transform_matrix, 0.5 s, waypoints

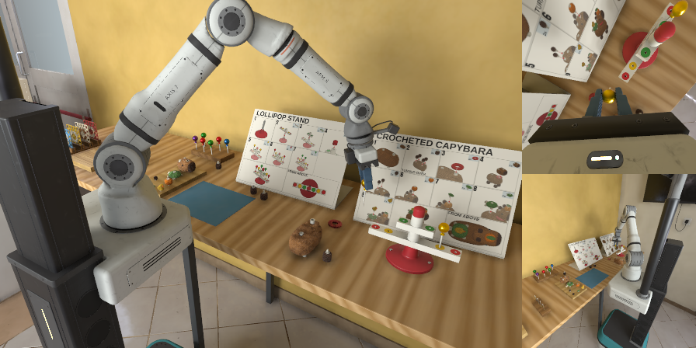R 460 -493 186, 16 -20 -97, -83 -55 -2, 24. Base. Camera -457 -675 631, 79 45 -43, 49 -87 -1
matrix: 0.529 -0.834 0.157 0.460 -0.810 -0.552 -0.199 -0.493 0.252 -0.022 -0.967 0.186; gripper: 0.024
base: 0.000 0.000 0.000

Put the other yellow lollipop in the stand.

matrix: 0.523 -0.838 0.153 0.431 -0.812 -0.545 -0.208 -0.573 0.258 -0.015 -0.966 0.160; gripper: 0.000
